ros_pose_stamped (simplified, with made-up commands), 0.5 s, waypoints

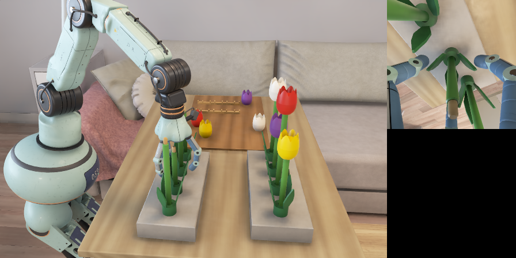R 406 -309 137, 0 0 -100, 46 -89 0, 76, tips 0 -46 146, 40 23 146, -40 23 147. Base. Camera 533 -1145 665, -8 89 -45, 100 8 -1
pose: {position: {x: 0.4058, y: -0.3085, z: 0.1370}, orientation: {x: -0.972, y: -0.236, z: -0.002, w: 0.002}}
gripper: {position: 0.0764}
thumb: {thumb_x: 0.0000, thumb_y: -0.0459, thumb_z: 0.1464}
index: {index_x: 0.0398, index_y: 0.0231, index_z: 0.1463}
middle: {middle_x: -0.0405, middle_y: 0.0232, middle_z: 0.1467}
base: {forward: 0.0000, left: 0.0000, turn_left: 0.000}

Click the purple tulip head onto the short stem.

pose: {position: {x: 0.4006, y: -0.2979, z: 0.2117}, orientation: {x: -0.971, y: -0.238, z: -0.004, w: 0.002}}
gripper: {position: 0.0664}
thumb: {thumb_x: 0.0000, thumb_y: -0.0408, thumb_z: 0.1459}
index: {index_x: 0.0342, index_y: 0.0200, index_z: 0.1459}
middle: {middle_x: -0.0338, middle_y: 0.0196, middle_z: 0.1459}
base: {forward: -0.0001, left: 0.0001, turn_left: 0.000}
